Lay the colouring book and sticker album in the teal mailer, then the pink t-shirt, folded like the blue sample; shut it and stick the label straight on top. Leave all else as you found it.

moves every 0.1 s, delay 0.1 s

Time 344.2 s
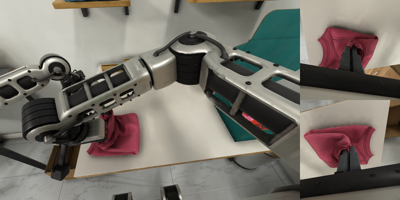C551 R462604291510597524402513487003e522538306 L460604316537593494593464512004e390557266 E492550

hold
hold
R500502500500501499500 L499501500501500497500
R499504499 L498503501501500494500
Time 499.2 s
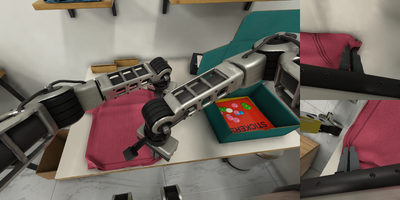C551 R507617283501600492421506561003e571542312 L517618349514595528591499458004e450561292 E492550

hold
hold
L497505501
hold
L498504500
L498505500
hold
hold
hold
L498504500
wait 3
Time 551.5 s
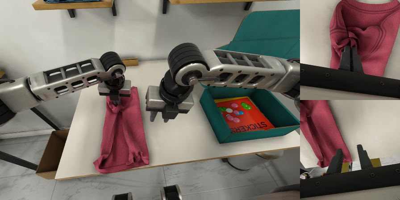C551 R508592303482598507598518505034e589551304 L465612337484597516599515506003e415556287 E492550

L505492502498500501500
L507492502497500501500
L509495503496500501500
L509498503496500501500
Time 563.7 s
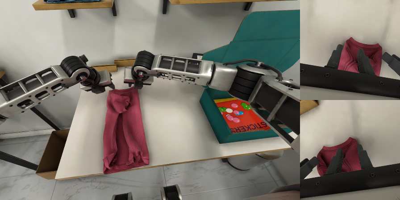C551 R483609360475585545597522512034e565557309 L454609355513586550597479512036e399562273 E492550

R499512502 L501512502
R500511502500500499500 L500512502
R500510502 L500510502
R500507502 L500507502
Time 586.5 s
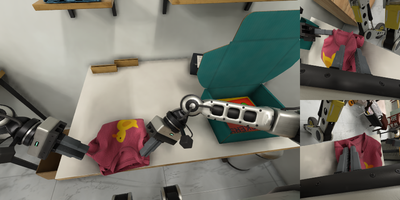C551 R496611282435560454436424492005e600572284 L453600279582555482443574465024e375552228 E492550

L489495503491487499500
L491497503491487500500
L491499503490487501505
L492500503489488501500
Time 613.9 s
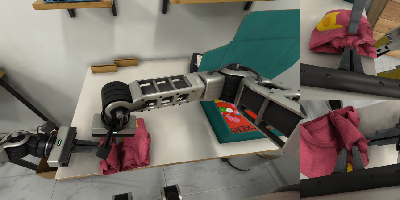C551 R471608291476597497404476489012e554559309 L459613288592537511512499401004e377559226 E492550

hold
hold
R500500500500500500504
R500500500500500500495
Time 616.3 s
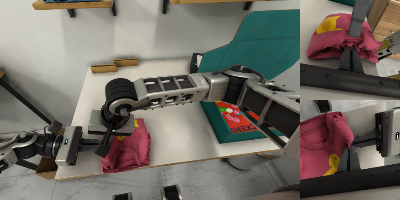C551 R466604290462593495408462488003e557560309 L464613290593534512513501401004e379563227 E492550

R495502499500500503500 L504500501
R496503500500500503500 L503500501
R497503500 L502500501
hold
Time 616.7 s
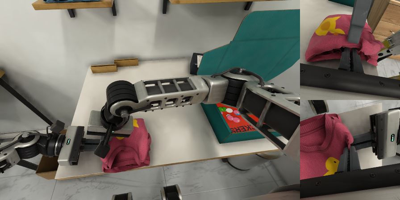C551 R464605290459591495410458489003e557562308 L466613290593534512513501401004e379564228 E492550

R499500499
hold
R500500500
hold
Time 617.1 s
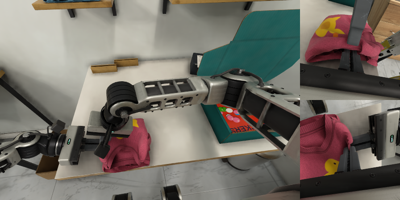C551 R464605290458591495410458489003e557562308 L466613290593534512513501401004e379564228 E492550

hold
L500500500500500500505
hold
hold
hold
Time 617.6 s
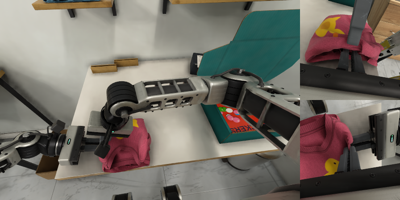C551 R464605290458591494410458489003e557562308 L466613290593534512513501401008e379564228 E492550

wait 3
L498499499500500500505
L495499499
L492499499500500500497
L489499499
R499502500 L485498498
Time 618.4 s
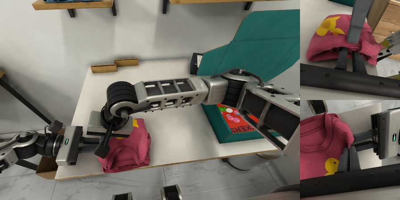C551 R464605290458591494410458489003e557562308 L463612290593534512513501401009e379562227 E492550

R498503499 L482497498
R497504499500500497500 L480497498
R497505500501500495500 L480495497500500500503
R497506500 L481494498
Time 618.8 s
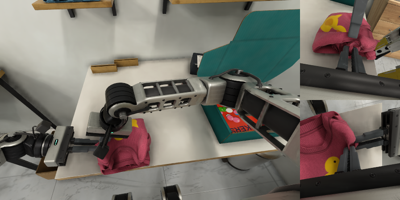C551 R463607290460591494409460489003e555562308 L456611289593534512513501401009e377559225 E492550

R498506500 L484495498
R499506499500500500500 L488496499
R499505499 L492497499
R499503500 L496498499
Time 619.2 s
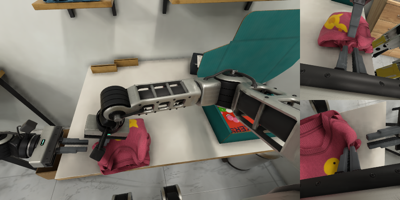C551 R462609290463593495408462488003e553562308 L449609288593534512513501401012e375554223 E492550

L498498500
hold
hold
hold
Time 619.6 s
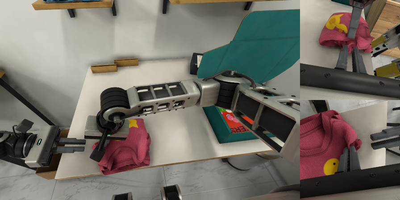C551 R462610290463593495408462488003e553563307 L448608288593534512513501401012e375553222 E492550

L500501500499500500505
L500503501499500501514
L500504501499500503500
L500505501499500504508
L500506501499500503500
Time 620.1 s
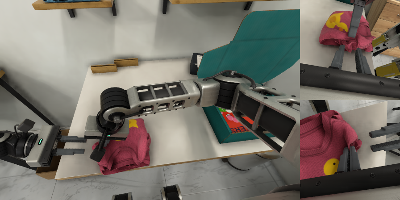C551 R462610290463593495408462488003e553563307 L448609288592536512513500401026e375553223 E492550

L500506501500501503500
L503506501
L507506501500500501500
L509505501
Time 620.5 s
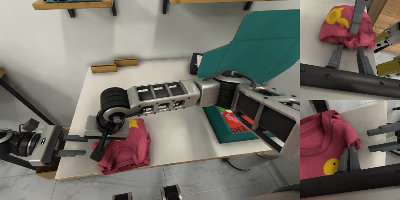C551 R462610290463593495408462488003e553563307 L449612289591540511512500401034e376555224 E492550

L509504501
L509503501
L509503501
L508502501
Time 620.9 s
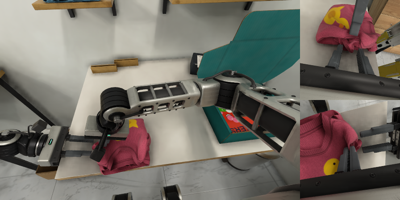C551 R462610290463593495408462488003e553563307 L452614289591541511512500401034e377557225 E492550

L506502501
L503501500
hold
hold
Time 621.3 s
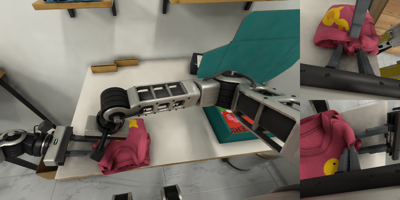C551 R462610290463593495408462488003e553563307 L455614289591541511512500401034e377559226 E492550

L500500500500500500490
hold
hold
hold
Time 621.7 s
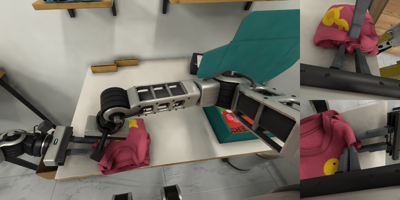C551 R462610290463593495408462488003e553563307 L455614289591541511512500401024e377559226 E492550

hold
hold
hold
hold
hold
hold
hold
hold
hold
hold
hold
hold
hold
hold
hold
hold
hold
hold
hold
hold
hold
hold
hold
hold
hold
hold
hold
hold
hold
hold
hold
hold
hold
hold
hold
hold
hold
hold
hold
hold
hold
hold
hold
hold
hold
hold
L500500500500500500490
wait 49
L500500500500500500493
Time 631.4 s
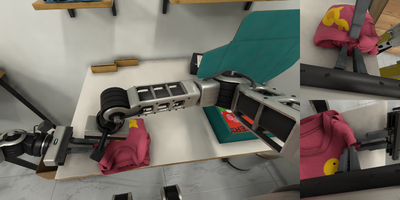C551 R462610290463593495408462488003e553563307 L455614289591541511512500401014e377559226 E492550

hold
hold
hold
L500500500500500500495
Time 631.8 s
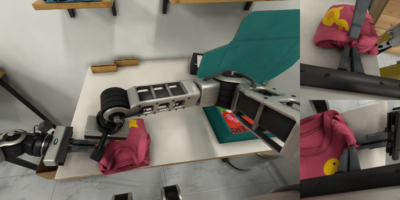C551 R462610290463593495408462488003e553563307 L455614289591541511512500401005e377559226 E492550

hold
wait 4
R500499500500500501500 L501499500500500499500
R500497500500500502500 L502498500
R500496500499500503500 L503497500500500498500
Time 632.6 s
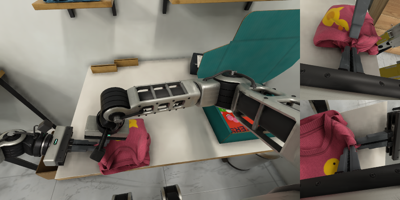C551 R462610290462592495408461488003e554563307 L455614289591540511512500401004e377559226 E492550

R500495500499500504500 L504497501
R500494500499500505500 L506498501500499498500
R500493500499500506500 L508498500501499498500
R500493500499500506500 L510498500501500498500
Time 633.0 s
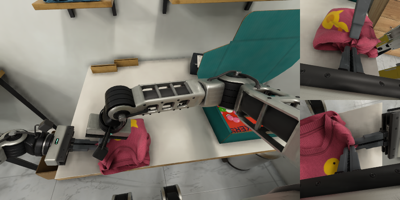C551 R462608290457590494411457489003e556563307 L457613289592538511513499401004e378560226 E492550

R501495500500500506500 L510498500500500498500
R501495500500500506500 L510499500500500498500
R501495499499500506500 L510500499
R500496500499500506500 L510500498500500499500
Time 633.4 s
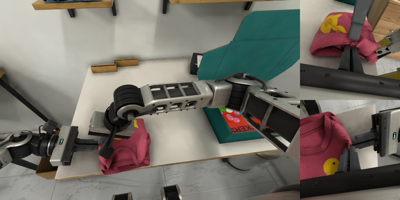C551 R462605290449586494415449489003e561564307 L461612289593535512513500401004e378562226 E492550

R500496500499500506500 L509500499
R501497499499500506500 L509500498500500499500
R501498500499500506500 L510500497
R501498500499500506500 L511501497
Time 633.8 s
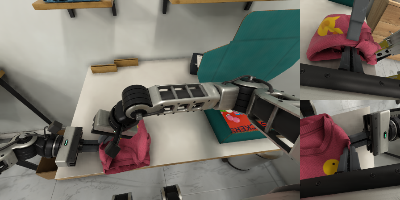C551 R463603290442581493419442490003e566566305 L465612289594533512513500401004e379563227 E492550

R500498500500500506500 L510501497
R500497499500500507500 L510500497500500499500
R500497500499500507500 L511500497
R500498500499500507500 L511501497500501499500
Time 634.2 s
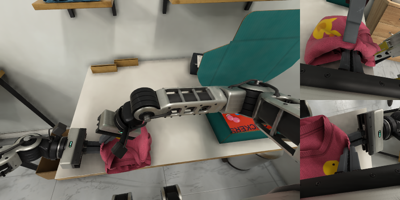C551 R464603290436576492424435491003e570568303 L469612288594532512513500401003e380565227 E492550

R499498500500500507500 L511501497
R499497501500500507500 L511502496
R498497501500500506500 L510502496500500500500
R497497501500500505500 L509501496
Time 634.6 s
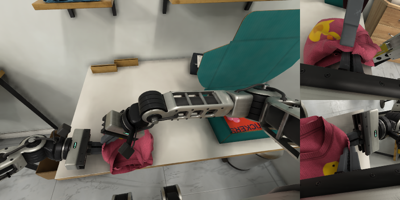C551 R465603290430571491429430491003e575569301 L472612287594531512513500401004e381566227 E492550

R496497501500500505500 L508501496
hold
hold
hold
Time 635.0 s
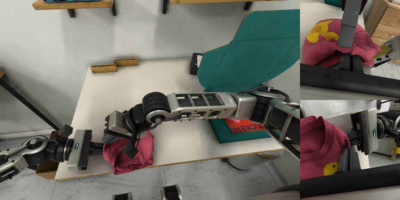C551 R466603289428569490432428492003e577570300 L474612287594531513514500401004e381567227 E492550

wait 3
R493497501 L504502497
R492497501501501503500 L503502497500502499500
R490497501 L501502497
R489497500501501502500 L500502496499502500500
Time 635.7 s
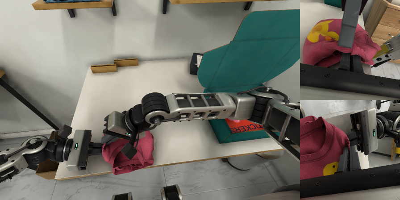C551 R465603289428569490432427492003e576570300 L473612287594530513513500401004e381567227 E492550

R489497500 L499503496
R489497501501501502500 L499503497
R489497501 L499503497
R489497501501500501500 L498503497
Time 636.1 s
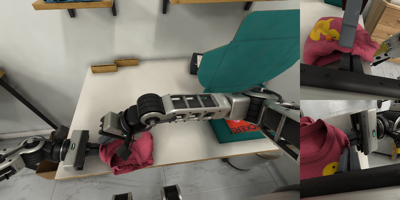C551 R462604289429570491431428492003e573571301 L470613286595530512513500401004e380566226 E492550

R489497500 L498503497500502501500
R489497500501500501500 L499503497
R490497501 L500502497499501501500
R491497501 L500502497
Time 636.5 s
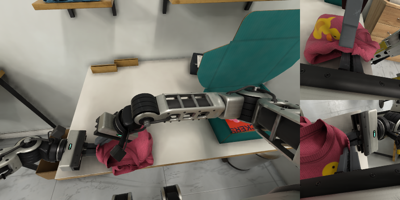C551 R460604289430571491429430491003e570571301 L468613286594531511512500401004e380565226 E492550

R493497501500501502500 L502502497500501501500
hold
hold
hold
R497498500 L504502498499501502500
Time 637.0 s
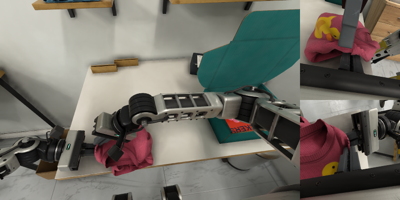C551 R459604289431572492429430492003e568571302 L467613286594532511512500401004e380564225 E492550

R500499500501499502500 L504502498499500503500
R500499500
R500499500501500502500 L503501498500501501510
L502501499500501500505
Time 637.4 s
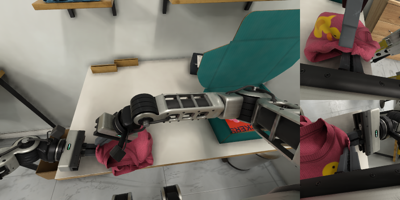C551 R460604289431572491429430491003e569571302 L467613286593534512513500401004e379564226 E492550

R500500501 L502501500
hold
L500500500500500500508
L500501500
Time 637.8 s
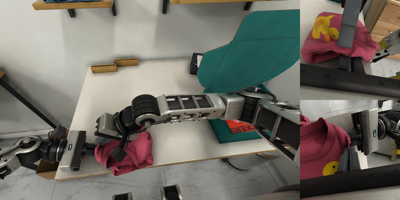C551 R460604289429570492430429490002e570572301 L468614286593534511512500401007e380564226 E492550

hold
hold
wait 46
L500500500500500501503
L499501500
